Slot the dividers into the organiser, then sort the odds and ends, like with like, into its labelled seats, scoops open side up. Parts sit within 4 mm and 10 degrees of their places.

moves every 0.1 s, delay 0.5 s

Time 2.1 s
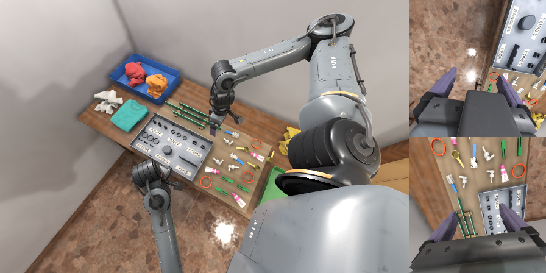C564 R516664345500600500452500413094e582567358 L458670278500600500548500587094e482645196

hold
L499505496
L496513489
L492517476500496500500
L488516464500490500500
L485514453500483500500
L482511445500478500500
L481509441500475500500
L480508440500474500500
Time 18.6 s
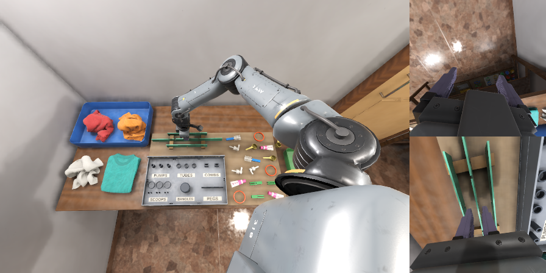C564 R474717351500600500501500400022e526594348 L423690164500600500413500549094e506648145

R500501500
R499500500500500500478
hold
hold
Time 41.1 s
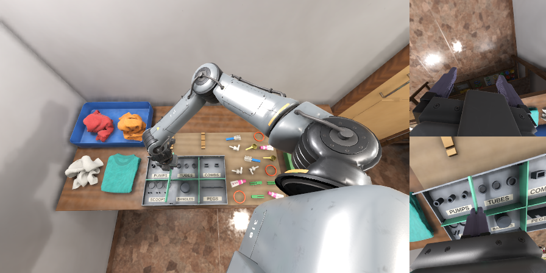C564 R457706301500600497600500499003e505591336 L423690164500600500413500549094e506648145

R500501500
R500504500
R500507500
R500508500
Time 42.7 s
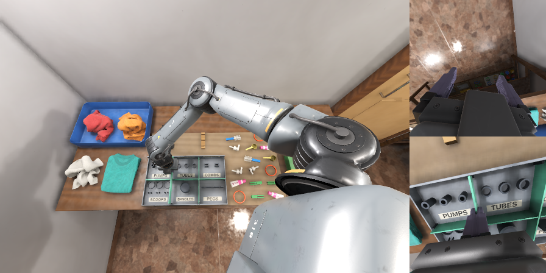C564 R456717301500600497600500501003e504598332 L423690164500600500413500549094e506648145

R500500501500500500500
R500499501499500500500
hold
R499499500499500500500
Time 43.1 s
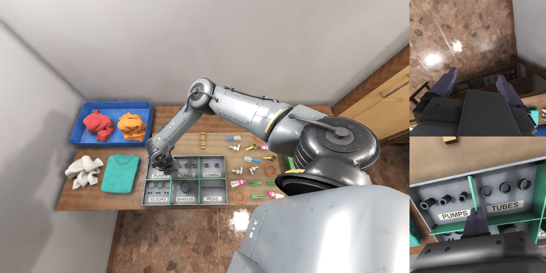C564 R456718301500600499600500501003e503598331 L423690164500600500413500549094e506648145

hold
hold
R501500500
R501500501
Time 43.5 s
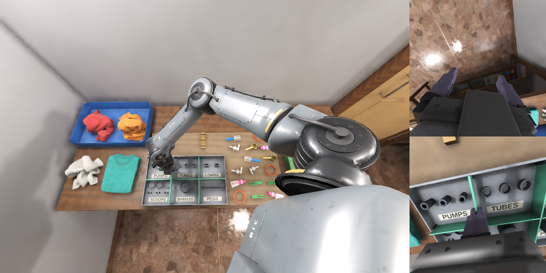C564 R456717301500600498600500501003e504598332 L423690164500600500413500549094e506648145

hold
R500501501
R500501501502500500500
R500501501503500500500
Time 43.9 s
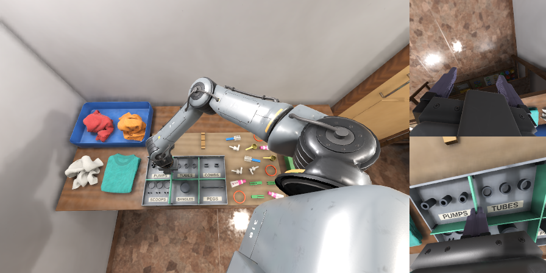C564 R456717301500600498600500501003e504598332 L423690164500600500413500549094e506648145

hold
hold
R500500500
R500500500500499500500
R500503500
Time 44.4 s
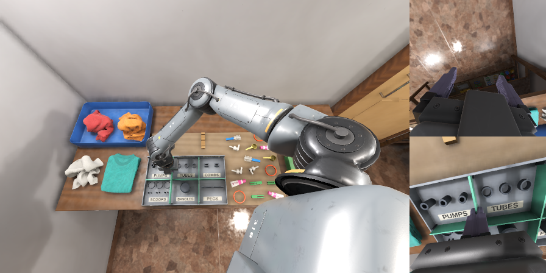C564 R457718302500600499600500501003e503598331 L423690164500600500413500549094e506648145

R500506500
R500505500
R500503500
hold
hold
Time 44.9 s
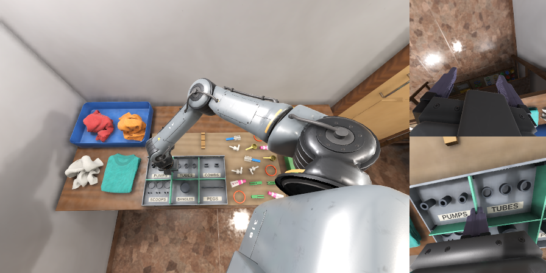C564 R456718301500600500600500502003e503598331 L423690164500600500413500549094e506648145

R500499500
R500496500501501500500
R500496500
hold
hold
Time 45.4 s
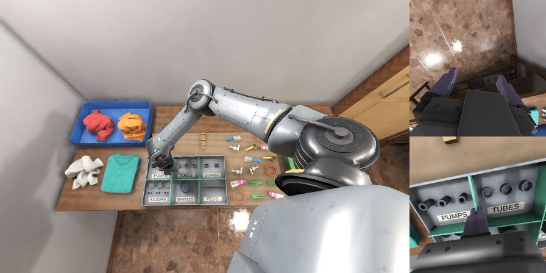C564 R456719301500600499600500502003e503599331 L423690164500600500413500549094e506649145

hold
hold
R500500499500499500500
hold
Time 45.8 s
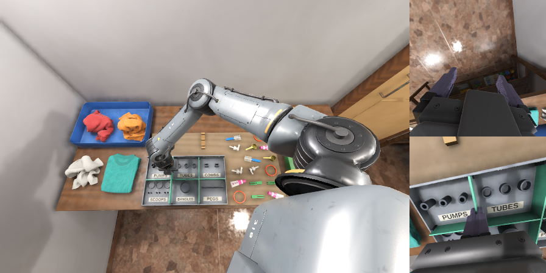C564 R456718301500600500600500501003e503598331 L423690164500600500413500549094e506648145

R500501499
R500504500
R500506500
hold
R500501500
hold
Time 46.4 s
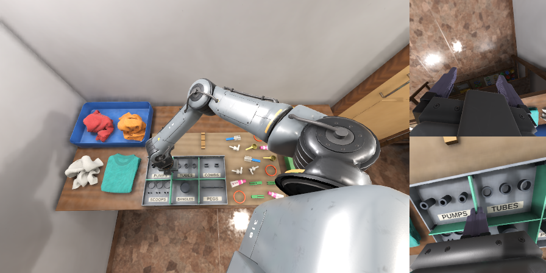C564 R456718301500600500600500502003e503598331 L423690164500600500413500549094e506648145

hold
R500501500
R500503501
R500505501
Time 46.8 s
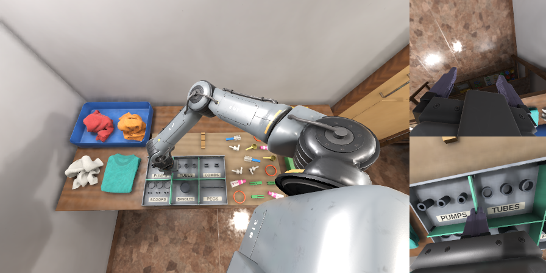C564 R456719301500600500600500502003e503599330 L423690164500600500413500549094e506648145

R500507500
R500507500
R500505500500500500514
R500503500
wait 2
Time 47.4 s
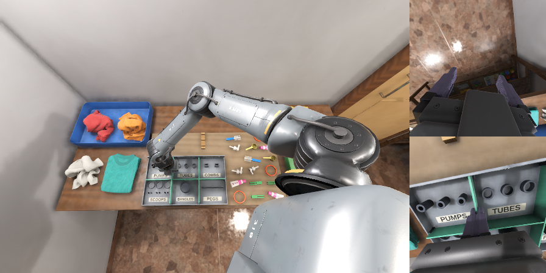C564 R456721301500600500600500502003e503601329 L423690164500600500413500549094e506648145

hold
hold
hold
hold
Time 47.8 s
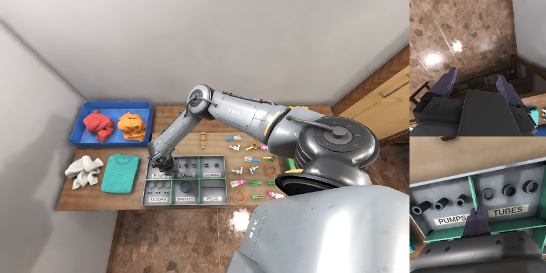C564 R456723301500600500600500502003e503602328 L423690164500600500413500549094e506648145

R500489500
R502477499e501483511
R512469497500502500500e506478518
R525467491500504500540
R542475485500506500540
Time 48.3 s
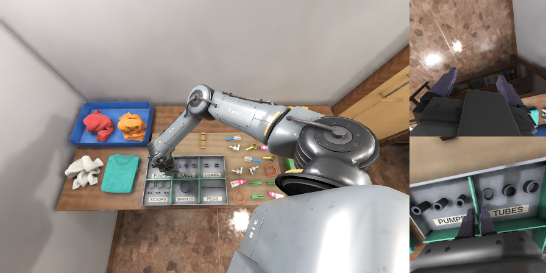C564 R456723301500600500600500502017e503602328 L423690164500600500413500549094e506648145

R554485480500508500540
R560493477500509499540
R561497477499510499540e524506512
R561499478499510500538e523508509
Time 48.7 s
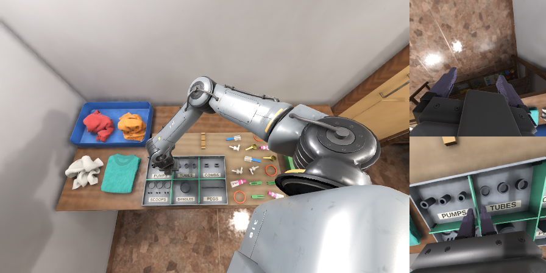C564 R460713300500600500600500500017e506594336 L423690164499600500413500549094e506649145

R560500478500509500500e522511507
R561502477500509500500e522515504
R560503477500509500500
R560504478500509499500
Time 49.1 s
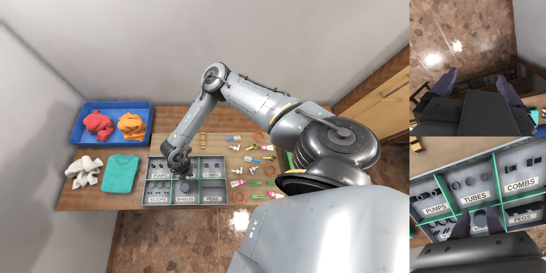C564 R484706291500600500599500487051e518594344 L423690164500600500413500549094e506648145

R560506478499509499500e537525500
R558509478499509500500e547526499
R556512480500509500500e550522498
R545516483500509500500e544517497
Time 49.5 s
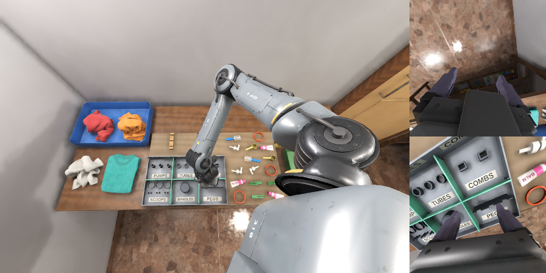C564 R511707281499600500596501473082e528601346 L423690164500600500413500549094e506648145

R533521488500507500500e534513495
R518522494500504500500e522510494
R505519499e513507495
R500511500e506504497
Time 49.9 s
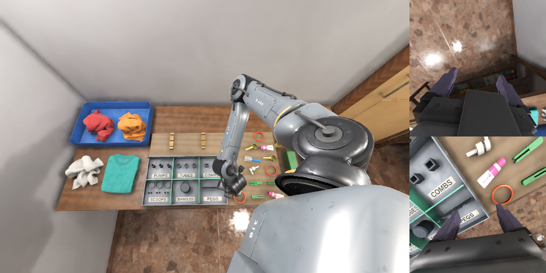C564 R537710272500600500592500460082e547611345 L423690164500600500413500549094e506648145

R499503500
hold
R499500500500501500500
hold
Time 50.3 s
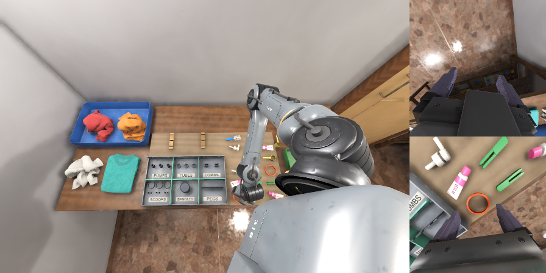C564 R549719267500600500588500452082e557616343 L423690164500600500413500549094e506648145

hold
R500507500
R500514500e502506496
R500516499e507507495
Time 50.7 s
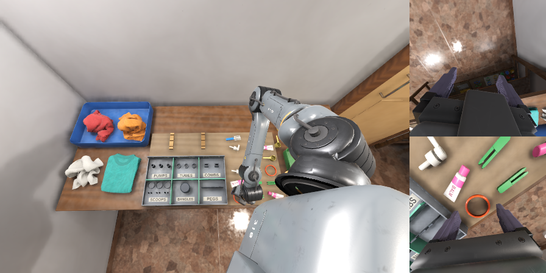C564 R549720267500600500587500452082e558617343 L423690164500600500413500549094e506649145

R501515499e504507495
R500512500e500505496
R499508500
R499504501
